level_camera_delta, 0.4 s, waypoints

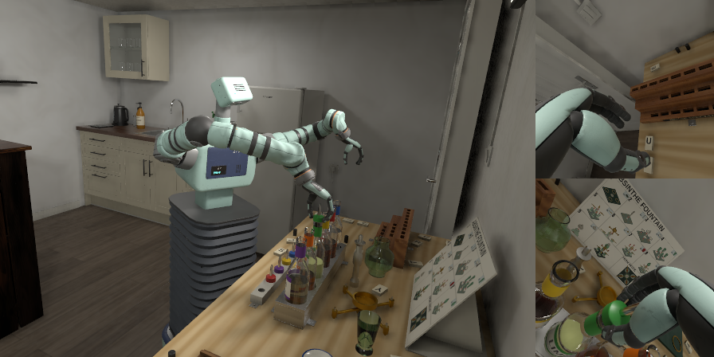R 183 375 1011, 0 100 1, 91 0 -42, 31, tips 13 16 105, 18 60 105, 3 59 106. L 382 287 1467, 0 100 0, -97 0 -23, 44, tips 13 -11 105, 18 -68 105, 3 -68 106. Base. Camera 1448, 2 25 97, 100 -6 0

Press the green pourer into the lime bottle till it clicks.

R500488502499500501505t500500500i500503500m500505500 L499500499500500500501t500500500i500501500m500500500 B500500500
